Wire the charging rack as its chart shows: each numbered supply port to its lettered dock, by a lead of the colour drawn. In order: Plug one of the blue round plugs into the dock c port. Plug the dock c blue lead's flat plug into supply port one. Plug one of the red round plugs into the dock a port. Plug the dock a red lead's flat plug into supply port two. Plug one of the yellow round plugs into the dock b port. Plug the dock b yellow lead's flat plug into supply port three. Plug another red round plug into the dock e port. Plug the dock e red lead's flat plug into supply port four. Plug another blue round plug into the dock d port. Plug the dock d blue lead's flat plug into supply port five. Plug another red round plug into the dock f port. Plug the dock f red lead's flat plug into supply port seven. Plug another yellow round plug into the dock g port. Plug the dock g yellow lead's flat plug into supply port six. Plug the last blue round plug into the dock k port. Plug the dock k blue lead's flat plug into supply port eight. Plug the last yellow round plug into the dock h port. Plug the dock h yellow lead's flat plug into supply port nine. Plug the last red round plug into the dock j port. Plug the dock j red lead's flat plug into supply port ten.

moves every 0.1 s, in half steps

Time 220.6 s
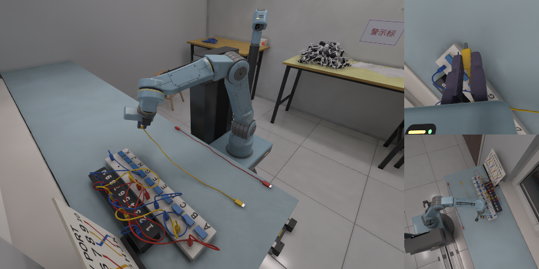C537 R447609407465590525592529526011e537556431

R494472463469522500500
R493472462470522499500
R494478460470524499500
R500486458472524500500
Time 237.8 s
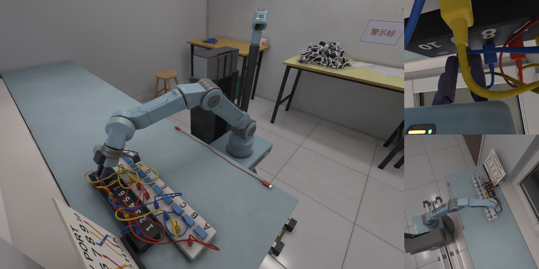C537 R422627353459581458572500430019e512577416

hold
hold
R504498501
R509488506
R516470515
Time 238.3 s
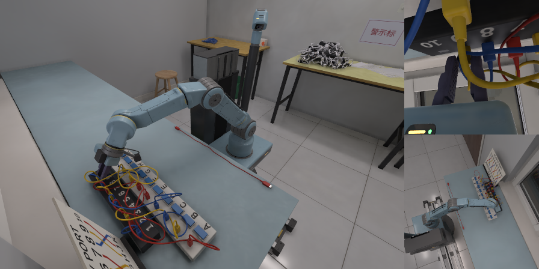C537 R423625354459581458572500430019e513576416

R524452524
R531440531503496500500
R531440534510492501500
R530446532517488500500
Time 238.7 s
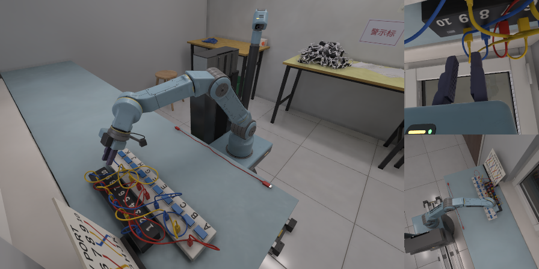C537 R430613361460582460574504433019e520568422

R530456529524482498500
R529468536528480500500
R533482543530478501500
R539494549531478500500
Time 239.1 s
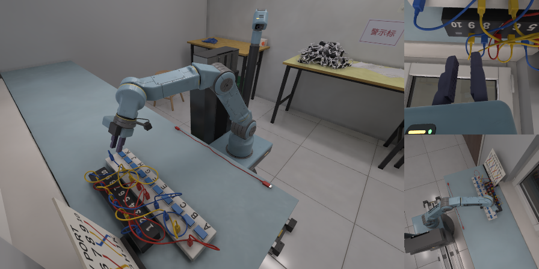C537 R437607369465590472584516448019e524565424

R539500552531478500500
R539502552531478500500
R540502553531478500500
R540500553531478500500
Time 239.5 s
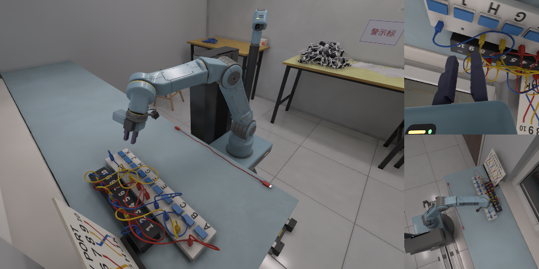C537 R446607381468594488591526467019e531560428

R540500553531478500500
R537504553531478500500
R539506552530478501500
R537510551528480500500
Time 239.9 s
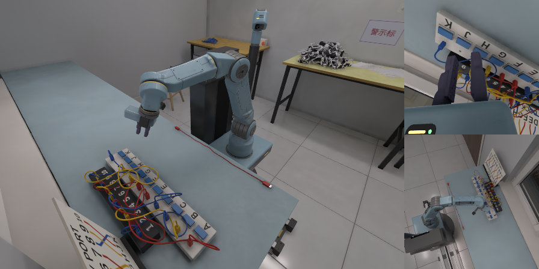C537 R454608392468595504594532489019e538555433

R537514551531478500500
R536520552531478500500
R536518549530480501500
R534518551531480500500
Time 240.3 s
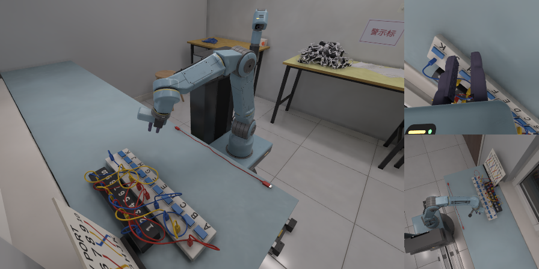C537 R462612404466592521594532512019e545552438

R536518549531478500500
R534518551528478500500
R536518549530478501500
R536518549531478500500
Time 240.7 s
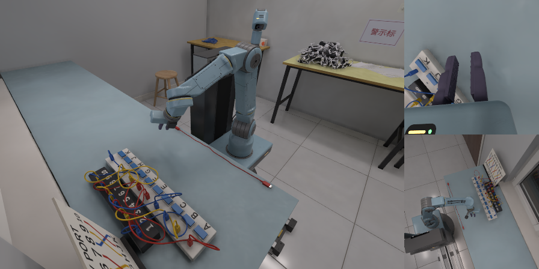C537 R470616415461585535590527535019e551549443

R536518549531478500500
R534518551530480501500
R534518548530480501500
R536518549530478498500
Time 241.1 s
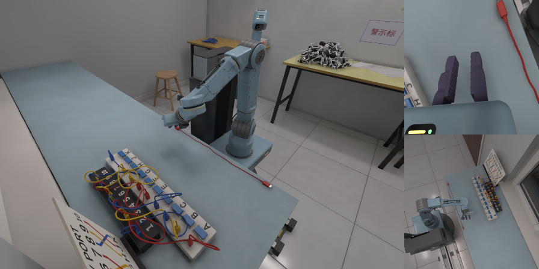C537 R478620426454576546582517554019e556548450

R534516548530478498500
R534516548530480501500
R533518546530480501500
R524524541523482500500
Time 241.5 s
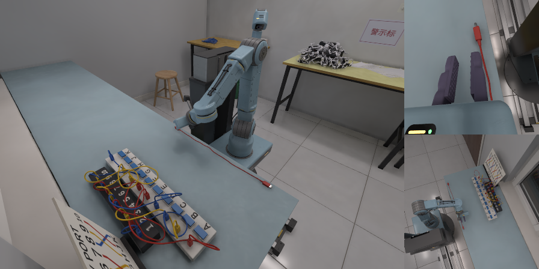C537 R485624436446564554573503569019e560546456

R510534532514488500500
R500536523508496500500
R494532514
R496520507
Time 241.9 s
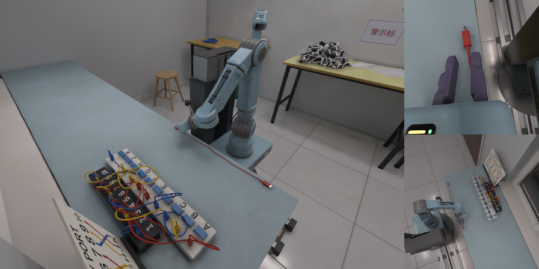C537 R485631441444561556570499571019e559547454

hold
R500502500
hold
hold
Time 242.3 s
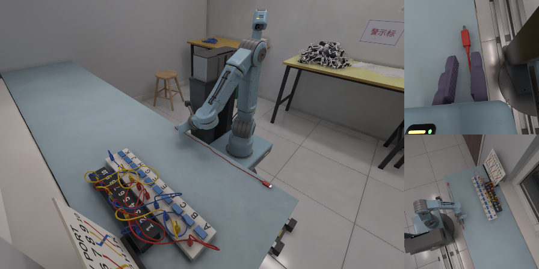C537 R485632441444562555570500571019e559547453

R489504511500498500497
R476508521
R473512524
R473516521
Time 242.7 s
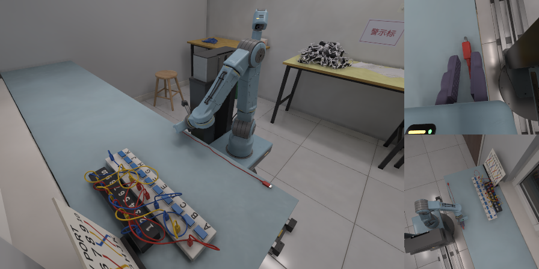C537 R480634445444562555570500572016e557547453

R482518516
R490518510
R494516506
R496514504
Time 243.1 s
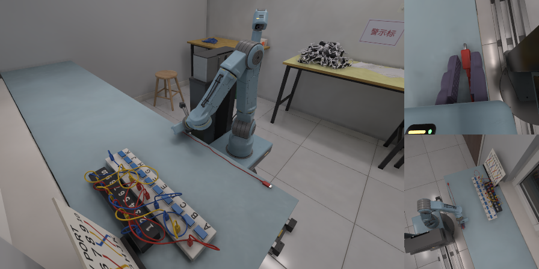C537 R478638447444561555570500572016e555548449

hold
hold
R500504500500500500484
hold
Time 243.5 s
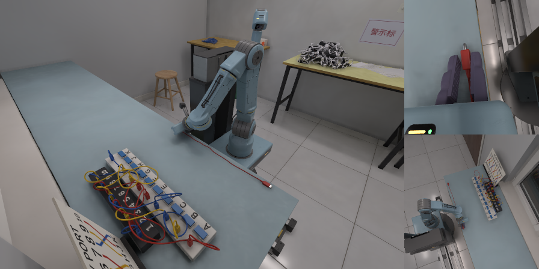C537 R478638447443561555570500572013e554548449

hold
hold
hold
R499498504
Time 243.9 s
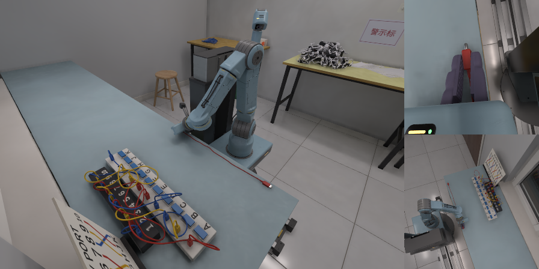C537 R478638447443561555569500572011e554548449

R494490506
R480476509496500496500
R462468510493500493500
R438466515487500487500
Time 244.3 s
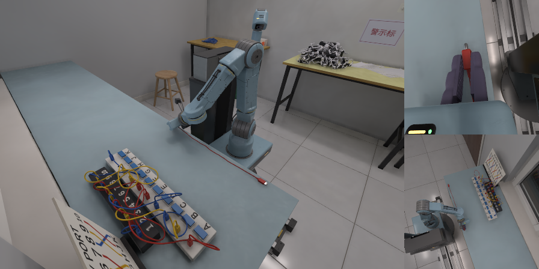C537 R472633449446566552570500572011e555547452

R418470515481500482500
R410472515480500480500e457508489
R412472509479500482500
R429472495476506485500
